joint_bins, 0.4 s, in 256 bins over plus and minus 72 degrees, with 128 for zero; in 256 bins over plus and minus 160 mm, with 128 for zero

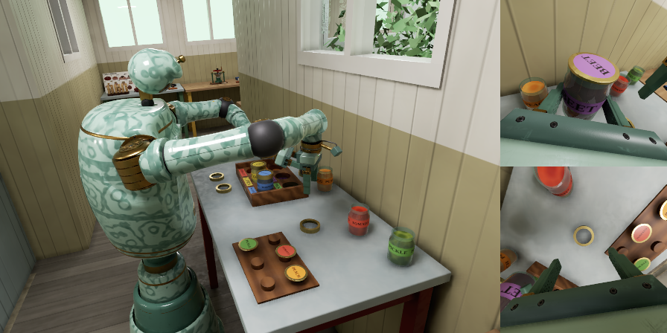R joints 107 14 -107 71 -104 97 -123, 551 -70 175, -1 0 -100, -52 -85 0, 88. L joints 93 42 -111 112 11 -53 -66, 596 103 169, 86 -38 -34, -41 -91 0, 66. Torso joints 353. Base. Camera 249 -993 662, 10 91 -40, 99 -14 -6

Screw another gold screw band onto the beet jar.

114 126 125 123 124 115 125 205 128 129 128 128 128 128 128 129 128 128 128 128
